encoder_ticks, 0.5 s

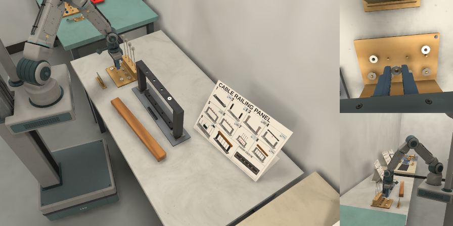R joints -53 48 -23 113 39 27 -13, 444 260 83, 1 0 -100, -23 97 0, 18. Torso joints 604. Base. Camera 350 -1079 1220, 19 60 -77, 95 -31 0
1448,2592,1786,3332,2493,2353,1906,18,604,0,0,2048

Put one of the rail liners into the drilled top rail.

1524,2453,1690,3395,2414,2439,1808,12,603,0,0,2048
